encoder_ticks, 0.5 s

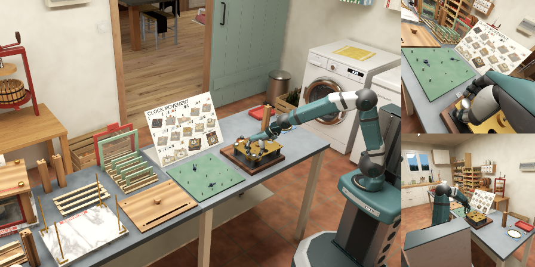R joints 47 13 111 19 20, 451 -384 108, 17 11 -98, 46 -89 -2, 33, tips 15 23 124, 22 70 126, 4 71 126. Torso joints 471. Base. Camera 1505 780 1186, -45 -72 -53, -86 52 3
2585,2194,3309,2264,2274,33,15,23,124,22,70,126,4,71,126,471,0,0,2048

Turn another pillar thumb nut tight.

2580,2197,3301,2268,2163,33,15,23,124,22,70,126,5,71,126,471,0,0,2048
